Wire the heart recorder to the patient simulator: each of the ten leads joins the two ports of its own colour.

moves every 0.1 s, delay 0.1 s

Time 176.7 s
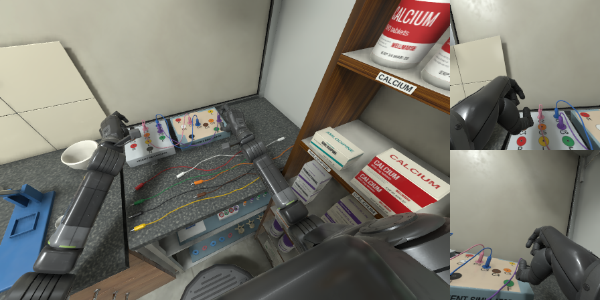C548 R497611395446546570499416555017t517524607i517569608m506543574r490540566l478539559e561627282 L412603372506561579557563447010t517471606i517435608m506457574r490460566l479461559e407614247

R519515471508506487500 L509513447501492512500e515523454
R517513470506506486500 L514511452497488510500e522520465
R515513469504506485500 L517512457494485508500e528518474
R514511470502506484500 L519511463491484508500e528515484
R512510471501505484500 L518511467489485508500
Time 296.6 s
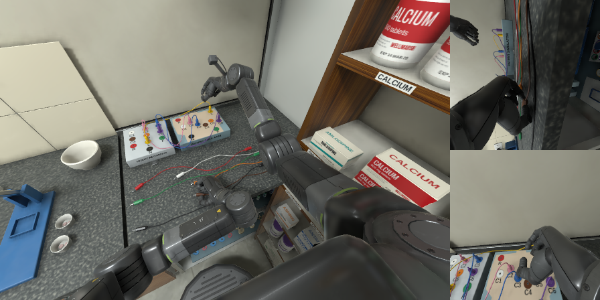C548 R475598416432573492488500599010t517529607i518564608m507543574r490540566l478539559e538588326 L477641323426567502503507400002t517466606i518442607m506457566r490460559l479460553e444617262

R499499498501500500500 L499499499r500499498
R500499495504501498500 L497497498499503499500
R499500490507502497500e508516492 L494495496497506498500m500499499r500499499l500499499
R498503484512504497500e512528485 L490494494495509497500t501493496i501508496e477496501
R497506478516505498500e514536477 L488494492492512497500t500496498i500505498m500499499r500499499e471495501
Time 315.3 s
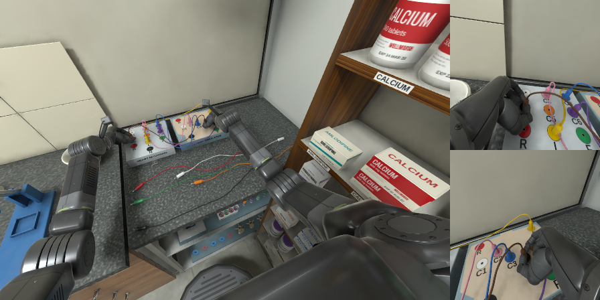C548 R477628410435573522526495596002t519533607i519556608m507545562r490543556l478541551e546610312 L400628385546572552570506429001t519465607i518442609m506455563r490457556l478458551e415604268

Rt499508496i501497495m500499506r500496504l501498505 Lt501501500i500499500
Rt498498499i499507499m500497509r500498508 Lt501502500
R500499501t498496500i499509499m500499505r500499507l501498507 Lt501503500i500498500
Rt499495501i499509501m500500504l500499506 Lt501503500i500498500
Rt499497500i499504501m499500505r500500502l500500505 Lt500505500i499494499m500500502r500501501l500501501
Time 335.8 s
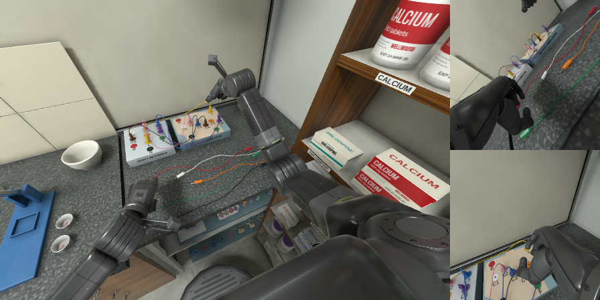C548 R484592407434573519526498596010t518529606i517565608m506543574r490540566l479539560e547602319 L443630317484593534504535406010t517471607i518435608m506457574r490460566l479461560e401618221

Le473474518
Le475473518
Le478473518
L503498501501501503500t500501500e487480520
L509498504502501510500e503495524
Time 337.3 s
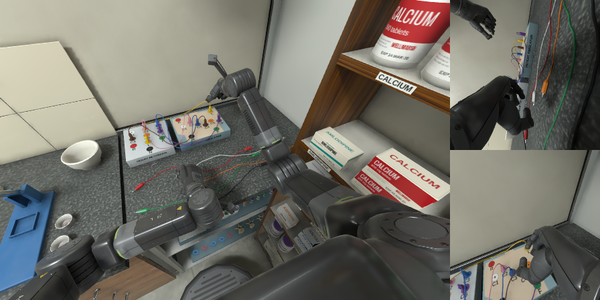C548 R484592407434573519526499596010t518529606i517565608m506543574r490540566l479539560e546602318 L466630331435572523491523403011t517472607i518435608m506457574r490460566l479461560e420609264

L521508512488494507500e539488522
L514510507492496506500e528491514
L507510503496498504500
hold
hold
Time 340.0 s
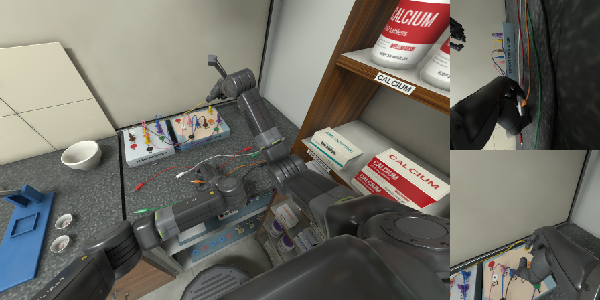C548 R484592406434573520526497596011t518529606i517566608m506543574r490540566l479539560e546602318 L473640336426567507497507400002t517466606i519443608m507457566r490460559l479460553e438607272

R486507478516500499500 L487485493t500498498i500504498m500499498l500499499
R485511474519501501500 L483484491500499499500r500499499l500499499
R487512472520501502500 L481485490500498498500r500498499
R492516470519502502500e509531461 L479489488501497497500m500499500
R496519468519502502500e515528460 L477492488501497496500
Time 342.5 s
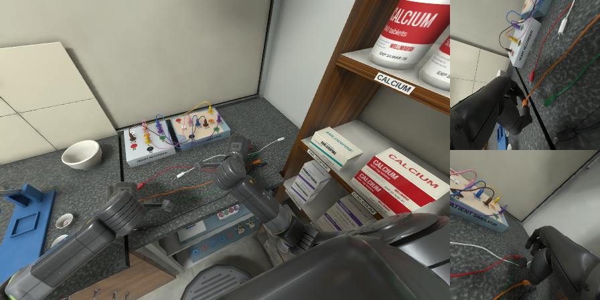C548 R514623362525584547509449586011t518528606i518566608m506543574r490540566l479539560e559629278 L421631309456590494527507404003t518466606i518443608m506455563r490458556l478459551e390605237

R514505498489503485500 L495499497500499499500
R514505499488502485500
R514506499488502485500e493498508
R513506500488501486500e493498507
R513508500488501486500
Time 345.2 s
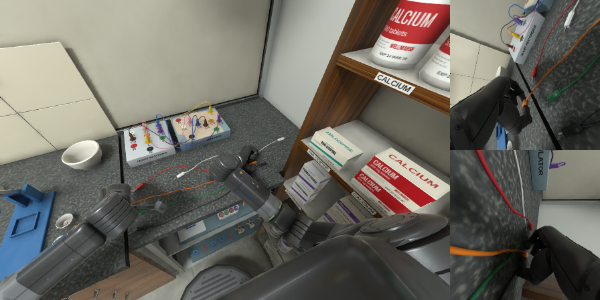C548 R532641359574566507497492600009t516530606i518564608m506543574r490540566l479539560e557627284 L418631308458590494529507405002t518466606i519442608m506455563r490458556l478459551e389604234

Rt502508498i501492497m500500497r500500497l501500497
Rt502507498m500500497r500500497l501500497
Rt502506498i501494498m500500497r500500497
Rt502506498m500500497r500500497l500500498
Rt501507498i501493498m500500497r500500497l500500498
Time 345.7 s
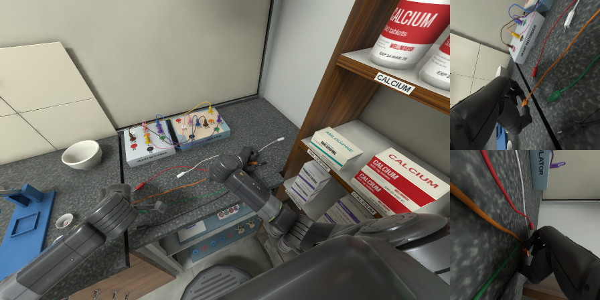C548 R532641359574566507497492600001t517535604i518560606m506543570r490540562l479539555e557627284 L418631308458590494529507405002t518466606i519442608m506455563r490458556l478459551e389604234

Rm500500497l500500498
Rt501507497i501492497m500500497r500501497l500501498
Rt502508497m500500497l500501498
hold
R501501499
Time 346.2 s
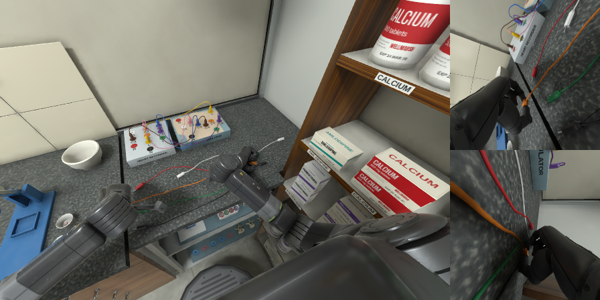C548 R532641359574566508497492600001t517536605i518560607m506543565r490540558l479540552e557627284 L418631308458590494529507405002t518466606i519442608m506455563r490458556l478459551e389604234

Ri502491496m500501499r499501499l500501499
hold
hold
Rm500501499r500502499l500501500
hold
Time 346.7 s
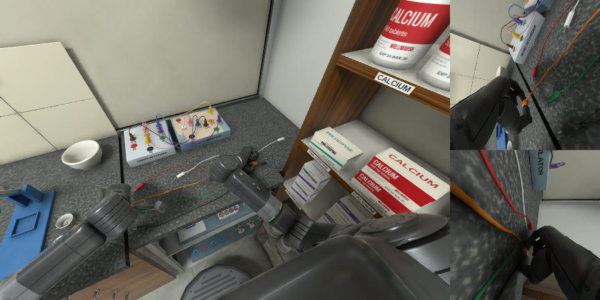C548 R532641359574566508497492600001t517536605i519560608m506544563r490541556l478541551e557627284 L418631308458590494529507404002t518466606i519442608m506455563r490458556l478459551e389604234

hold
hold
hold
hold
hold
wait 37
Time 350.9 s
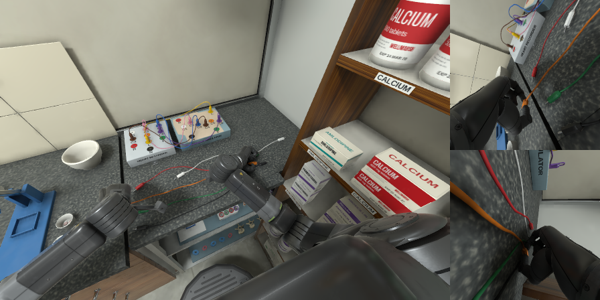C548 R532641359574567508497492600001t517536605i519560608m506545562r490543556l478542551e557627284 L418631308458590494529507405002t518466606i519442608m506455563r490458556l478459551e389604234

hold
hold
hold
hold
hold
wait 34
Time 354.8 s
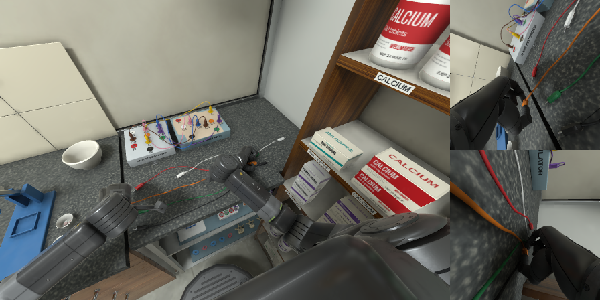C548 R532641359574567508497492600001t517536605i519560608m506545562r490543556l478542551e557627284 L418631308458590494529507405002t518466606i519442608m506455563r490458556l478459551e389604234

hold
hold
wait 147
R499492500500500503500 L501488502501500499500
R495482501500498506500 L500476504502501498500
R486473502502495510500t501507497i501492496 L497466507504506495500
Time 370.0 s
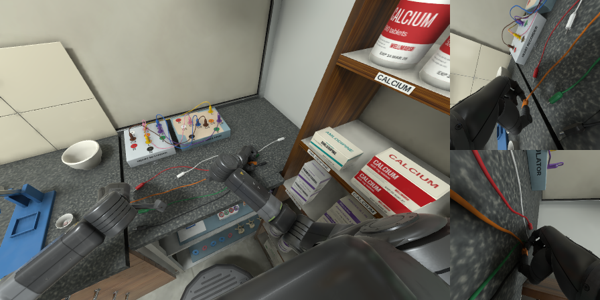C548 R531639359572568508497492600001t517536606i519559608m506545562r490543556l478542551e557627284 L418629308459591495529508405002t518466606i519442608m506455563r490458556l478459551e388604234

R479471503504493513500e495498506 L492463510506511493500
R474470505505491515500e493498507 L488463514508514492500
R471471508505490516500e491497508 L487467518509514491500
R469471513504490517500 L486468526511512489500t499497497i500504498
R469470519502491517500 L486469534512508487500t499496497i500505498r499499500
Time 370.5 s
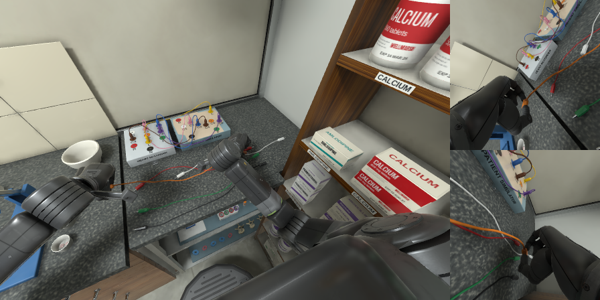C548 R518625362551583522485483597001t518536606i519559608m506545562r490543556l478542551e554626287 L414611316472595513511517402002t517466606i519442608m506455563r490458556l478459551e381596231

R471470526499492517500e488484532 L488474538512502487500t500495496i501506497
R473471532496493517500e496475543 L490479540512496487500i502507497e503501512
R477472536494495517500e499470545 L493484539512492487500t501494496i502508496
R481475536492497517500t501509496i501491496e494470539 L495487536511490487500t501493495i501509495r500500499
R484478535491498517500e492473532 L497491533511489488500m500500499
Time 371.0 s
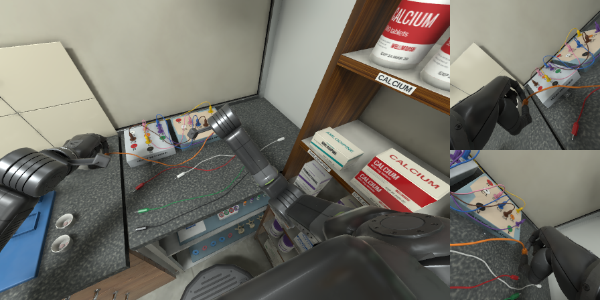C548 R502611377522595522479483596001t518536606i519559608m506545562r490543556l478542551e548617303 L409600336493594533519534408002t517466606i520442608m506455563r490457556l478459551e380593233

R487481533491498518500i501491495e494474528 L497492531511489489500t501495496i501508496
R488483532491498518500t501509495i502491495e494476523 L498494530511489488500t501494496
R490487530491499517500e491479518 L498496531510489488500t501493495i502509495
R491490529492499517500e494481515 L499498532510490487500t501494496i501508496
R491492527493500518500e499481514 L499499533509490486500t501495496i500507496
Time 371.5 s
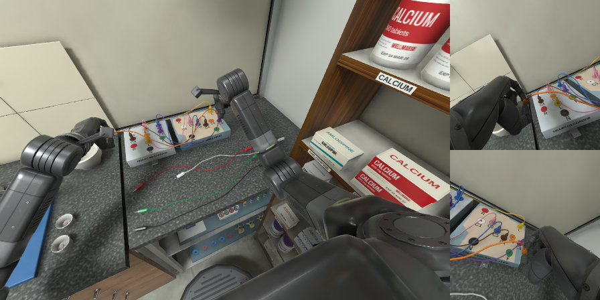C548 R494603393492600505480493598001t517536606i519559608m506545562r490543556l478542551e544603317 L407597354505587549545542421002t517466606i519442608m506455562r490457556l478459551e389600243

R492494526493500519500e499484512 L499500534508491485500t501494496i501508496
R492496524494500519500 L501501536506493484500t501493495i501509495
R492501524494500518500 L502503536503495483500
R491503523495500518500e497488507 L502504535500497482500
R491510522495500518500e502490506 L502506531496498483500
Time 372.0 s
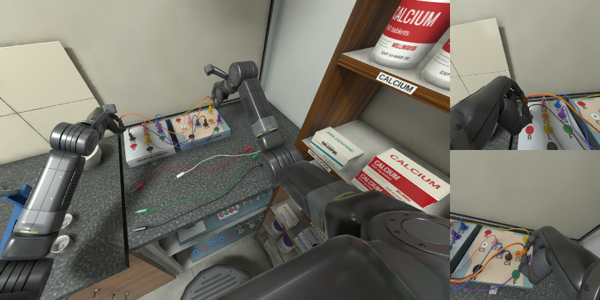C548 R488601406461592493481499598001t517536606i519559608m506545562r490543556l478542551e542595322 L408598373522578559565533432002t517466606i518442608m506455562r490457556l478459551e400603255

R493516521496501519500e501494504 L503507528494500483500
R494529518496501518500 L505508524493501484500
R495537515497501517500 L505509521492501485500
R497537508499500511500 L503511514494501488500
R499528503 L502511508497500492500
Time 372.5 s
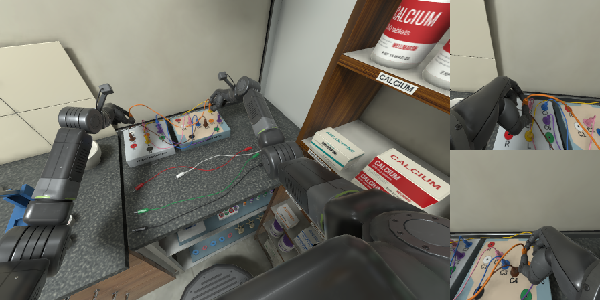C548 R483614416434574487481501598001t517536606i519559608m506545562r490543556l478542551e541592324 L411603386545575549570504429002t517466606i518442608m506455562r490457556l478459551e407595268

R500515499 L501508502t501496497i502507497
Lt501499498i501504498
R500499498500501500500 L499499498m500500501
hold
Lr500500501
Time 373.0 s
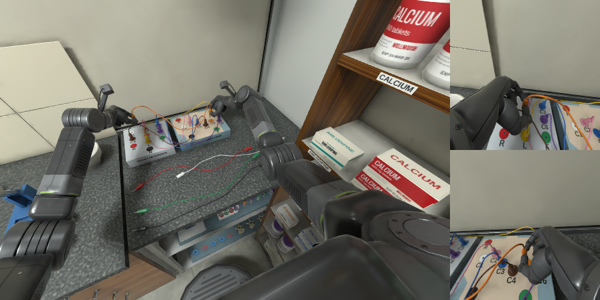C548 R483620416433573488482500598001t517536606i519559608m506545562r490543556l478542551e540593323 L411606388548573548571500429002t517466606i519442608m506455563r490457556l478459551e408594270

hold
R500498498
L500498498
hold
hold
hold
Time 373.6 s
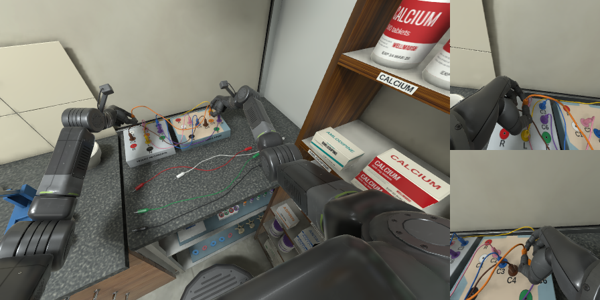C548 R483620416433573488482500598001t517536606i519559608m506545562r490543556l478542551e540594323 L411606387548573548571500429003t517466606i519442608m506455563r490457557l478459551e408594270

hold
L500498500503494502500
R500498499500499500500 L500497501506488503500
L501498502505484502500t500498498i501504498
R501498499501499499500 L501499503502482501500
R501499499501499499500 L502503503500480500500
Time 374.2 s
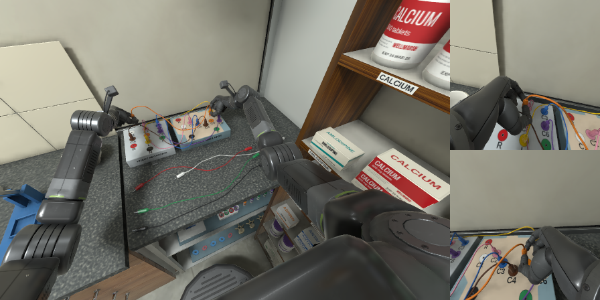C548 R483620416433573487481500598001t517536606i519559608m506545562r490543556l478542551e540593323 L410605389539571558580505440003t517466606i519442608m506455563r490457557l478459551e411597270

L503507503500481500500t500497498i500505498r500500499
R500498498500499500500 L503512501500483500500t500498498i500504498
R500498498501498499500 L503516500500486501500
L502520499500491500500t500498498
R500499498500498499500 L502520498500496500500
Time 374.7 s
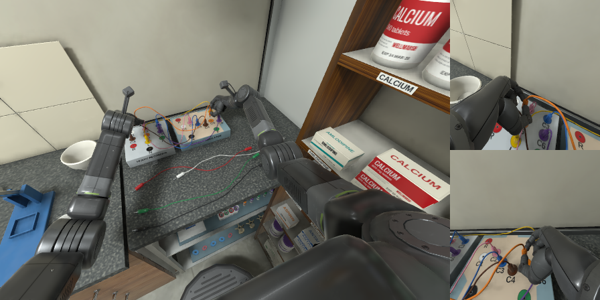C548 R483620416434574486479499598001t517536606i519559608m506545562r490543556l478542551e540592324 L411609390521571567594505465002t517466606i518442608m506455563r490457556l478459551e421600273

R499499498500498499500 L502520498t501497499i501506498e503503498
R499499499501498498500 L502517497e501503497
R500499499501498498500 L501515496e500504496
R500499498501498499500 L501513495500501500500
R500498498501498499500 L501509496500502500500t500495498i501506497
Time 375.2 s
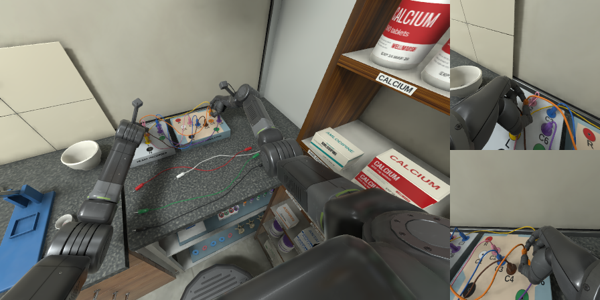C548 R483620416437576485475499597001t517536606i519559608m506545562r490543556l478542551e540590325 L412620390517572568595506470002t518467607i519443608m506455563r490457556l478459551e424603272

R499498498501497498500 L502506498500503500500t500494497i501507496
R499498499501497498500 L504503500500505500500t500493497i501508496
R500499498501497498500 L507501501500507500500t500492496i502509496
R500499498501498498500 L509499503500508499500t500495497i501506497
R500499498501498498500 L511498504501509499500
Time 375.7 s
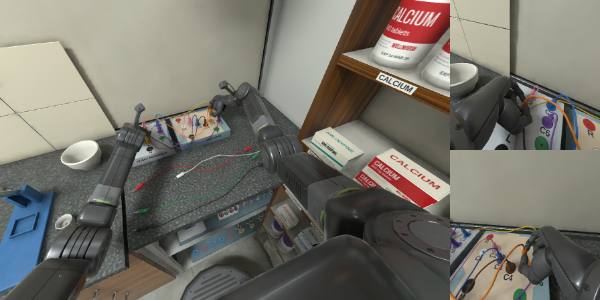C548 R483620416439578483471498596001t517536606i519559608m506545562r490543556l478542551e539588326 L414624390521572566593506464002t518467607i518443608m506455563r490457556l478459551e423604270

R500499499501498499500 L511498504501510500500t500495498
R500498499501497499500 L510499504500510500500
L508498503500508500500
R500498498500498499500 L506498502501506500500
R500499498500498499500
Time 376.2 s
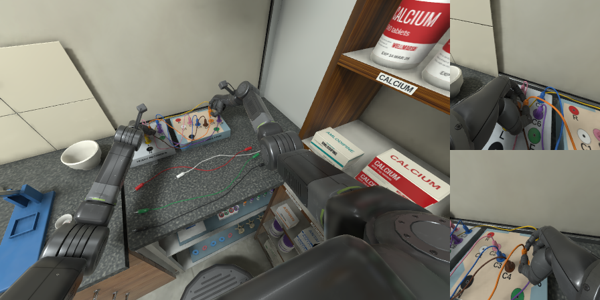C548 R483620416442579482467497594001t517536606i519559608m506545562r490543556l478542551e539586327 L420624392532572562586506449002t517467607i518443609m506455563r490457556l478459551e422602271

R500499498501498499500 L501498499500500500500
R500500498501499499500 L496498497500494500500
R500500498501499499500 L490497496500489500500
R500501498 L487498495500485500500
R500501498 L486498495500483500500
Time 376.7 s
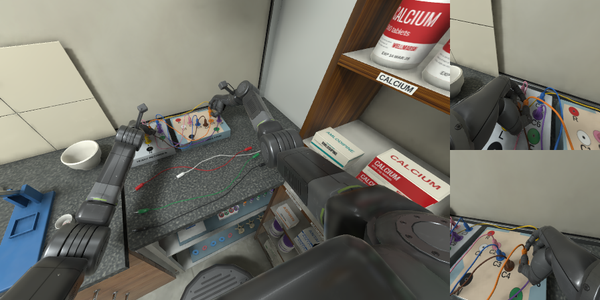C548 R483621416444581481464497593001t517536606i519559608m506545562r490543556l478542551e539584328 L419623392529571564588506454002t517467607i518443609m506455563r490457556l478459551e423603271

R500501498 L489499496500484500500
R500501498 L491499497500485500500
L495498498500489500500e504493507
R499500498 L497498498500493500500e499493505
hold
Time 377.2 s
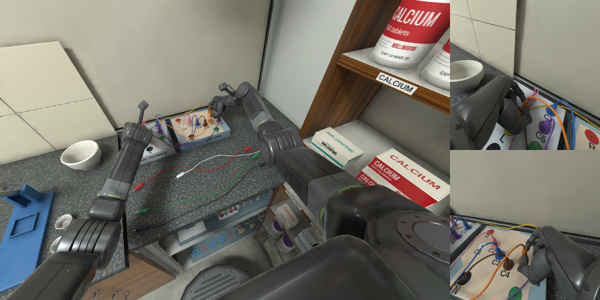C548 R483622416444581481464497593001t517536606i519559608m506545562r490543556l478542551e539584328 L413623391511571569597506478002t517467607i518443609m506455563r490457556l478459551e427602274

L499499498500499500500
hold
hold
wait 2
R500498496
L499499498
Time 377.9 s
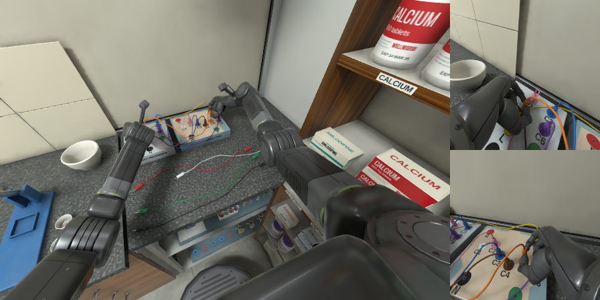C548 R483623416444581481464497593001t517536606i519559608m506545562r490543556l478542551e538584328 L413623391509571569598506481002t517467607i518443609m506455563r490457556l478459551e427601274

R500498496
hold
hold
hold
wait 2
R499501498
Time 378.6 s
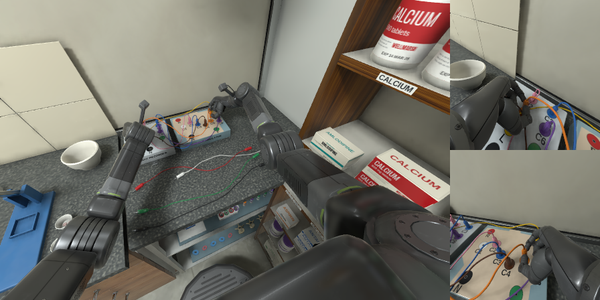C548 R483623416444581481464497593001t517536606i519559608m506545562r490543556l478542551e539585327 L413623391509571569598506481002t517467607i518443609m506455563r490457556l478459551e427601274

R499503498501500500500
R499504498
R500503498
R500503498
R499502498
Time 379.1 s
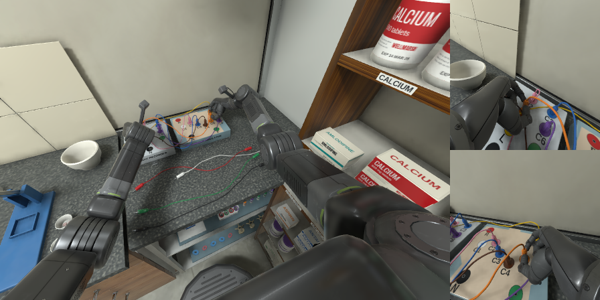C548 R483625416444581481464496593001t517536606i519559608m506545562r490543556l478542551e539586327 L413623391509571569598506481002t517467607i518443609m506455563r490457556l478459551e427601274

hold
R499500498
hold
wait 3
R500499498t501514493i502487492m500500501
Rt502517491i503484490
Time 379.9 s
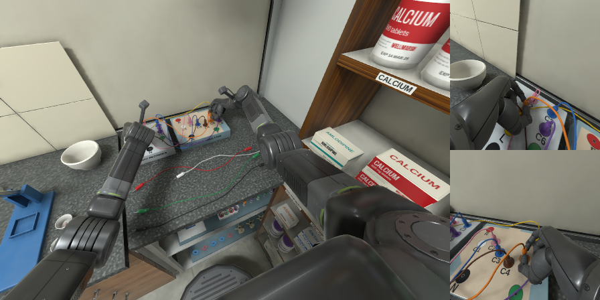C548 R483625416444581481464496593001t518536606i519559608m506545562r490543556l478542551e538585327 L413623391509571569598506481002t517467607i518443609m506455563r490457556l478459551e427601274

R500500498
R500501498
R500503498t502517490m500500499
R500503498
hold
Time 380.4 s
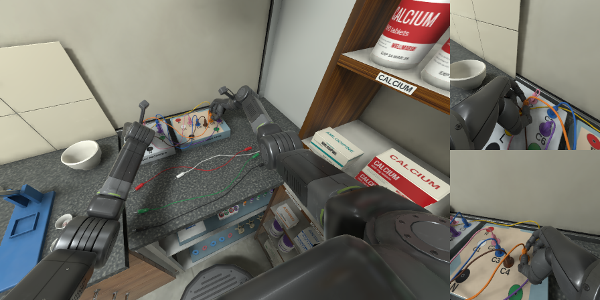C548 R483626416444581481464496593001t517536606i518559608m506545563r490543556l478542551e539585327 L413623391509571569598506481002t517467607i518443609m506455563r490457556l478459551e427601274

R499501498
hold
hold
hold
hold
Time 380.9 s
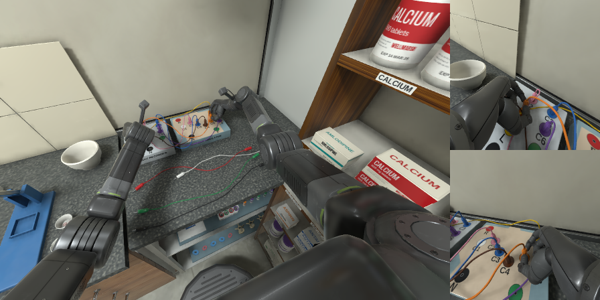C548 R483626416444581481464496593001t517536606i518559608m506545562r490543556l478542551e538585327 L413623391509571569598506481002t517467607i518443609m506455563r490457556l478459551e427601274

R499501498t503519489i504482488
Rt503521487i504481487
hold
R500501497i504480486
hold
R499502498
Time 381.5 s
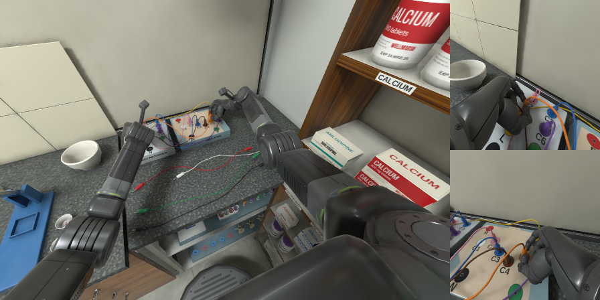C548 R483627416444581482464496593001t518536606i519559608m506545562r490543556l478542551e538586327 L413623391509571569598506481002t517467607i518443609m506455563r490457556l478459551e427601274

hold
hold
hold
hold
hold
hold
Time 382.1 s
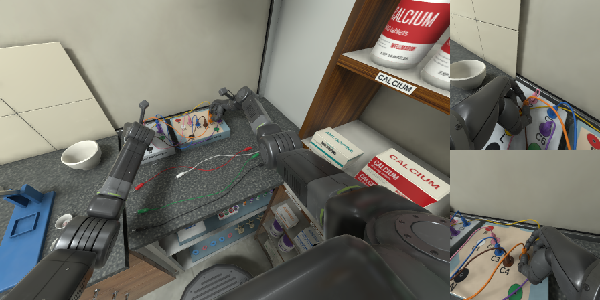C548 R483627416444581482464496593001t518536606i519559608m506545562r490543556l478542551e538585327 L413623391509571569598506481002t517467607i518443609m506455563r490457556l478459551e427601275

hold
R499501497t503522486i504479485
Rt503524484i504478483
R499503497
R499506498i505477483
R499508498
R499508498
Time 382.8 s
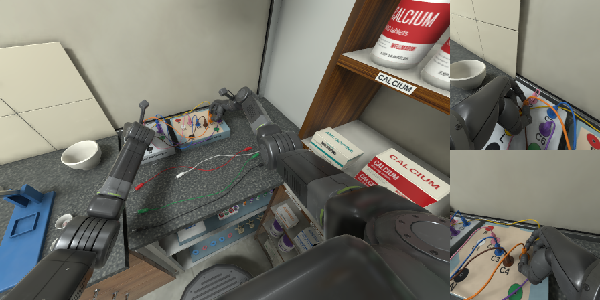C548 R483627416444581482464496593001t518536606i519559608m506545562r490543556l478542551e538585327 L413623391509571569598506481002t517467607i518443609m506455563r490457556l478459551e427601275

R499509498
R500510497
hold
R499508496
hold
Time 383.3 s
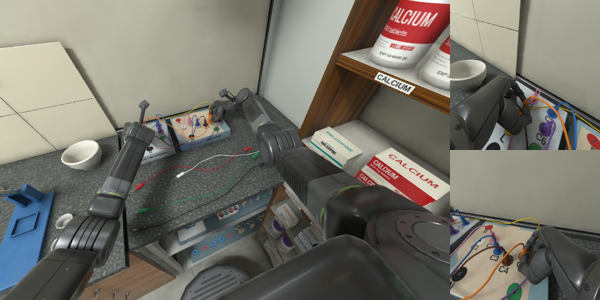C548 R484628417444581482464496593001t518536606i518559608m506545562r490543555l478542551e538584328 L412623392509571569598506481002t517467607i518443609m506455563r490457556l478459551e427601275

hold
hold
hold
R499502497500500500500
R499498498t502519488i504482488
Rt500507497i501493497
